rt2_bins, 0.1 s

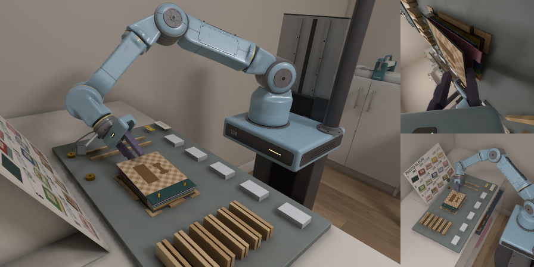R 615 -4 54, -30 72 -63, 17 -61 -78, 30. Base. Camera 902 558 410, -61 -67 -41, -76 65 6

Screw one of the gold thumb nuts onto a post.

0 128 122 129 113 123 129 149 128 128 128
